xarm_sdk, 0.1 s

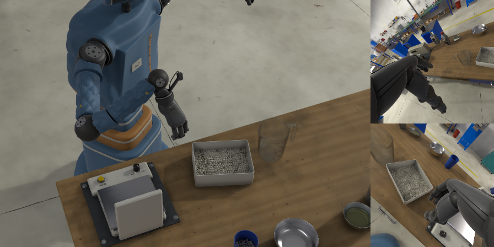R 495 -315 1005, -16 21 -96, 86 -45 -24, 31, tips 17 23 123, 26 71 124, 6 70 125, -15 71 121. L 502 138 1310, 0 0 -100, -100 0 0, 96, tips 17 13 122, 29 -106 123, 6 -107 125, -18 -107 121. Camera 1144 -1493 2390, -32 62 -71, 88 47 1
right.set_servo_cartesian([494.8, -315.3, 1004.9, -166.0, -6.4, 61.0])
right.set_gripper_position(276)
right.move_thumb(16.9, 22.9, 123.4)
right.move_index(25.7, 70.6, 124.4)
right.move_middle(5.6, 70.5, 124.5)
right.move_ring(-14.7, 70.9, 121.2)
left.set_servo_cartesian([502.2, 137.7, 1309.8, 179.9, 0.1, -90.0])
left.set_gripper_position(850)
left.move_thumb(16.9, 12.6, 122.0)
left.move_index(29.1, -106.0, 123.5)
left.move_middle(5.6, -106.9, 124.6)
left.move_ring(-18.0, -107.0, 121.0)

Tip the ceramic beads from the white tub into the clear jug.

right.set_servo_cartesian([520.5, -284.0, 986.2, -168.9, -1.5, 54.7])
right.set_gripper_position(274)
right.move_thumb(17.1, 23.4, 123.7)
right.move_index(25.5, 70.7, 124.2)
right.move_middle(5.6, 70.1, 124.7)
right.move_ring(-15.1, 70.8, 121.3)
left.set_servo_cartesian([502.3, 137.8, 1309.6, 179.9, 0.0, -90.0])
